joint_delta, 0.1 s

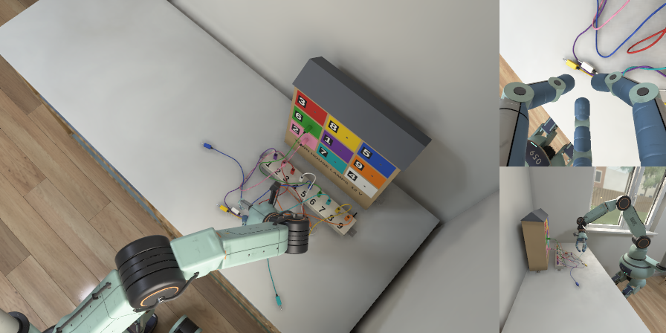R joints 29 27 91 -137 -70 -137, 482 -112 102, 14 58 -80, -3 -81 -59, 22, tips 0 -18 146, 17 9 147, -17 9 146. Torso joints 166. Base. Camera 191 -310 1284, 32 21 -92, 58 -81 1

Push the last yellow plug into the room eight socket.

R489582441488425462499t500500500i500500500m500500500 B500500500
